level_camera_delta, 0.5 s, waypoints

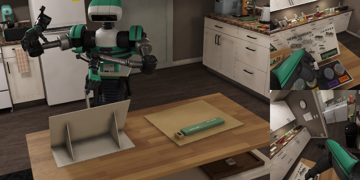R -540 442 1703, 42 53 -74, -88 2 -48, 96, tips 15 -12 123, 21 106 124, 4 106 125, -13 107 122, -28 104 102. L -308 746 1752, -38 91 -17, -39 1 92, 14, tips 15 -26 124, 15 -64 125, 7 -45 62, -10 -43 56, -22 -42 51. Base. Camera 983, -2 39 92, 100 4 0

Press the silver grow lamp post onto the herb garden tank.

R500500500i500500500r500500500 L499512500500500500486t502471490i505528488m500500500r500500500l500500500 B500500500
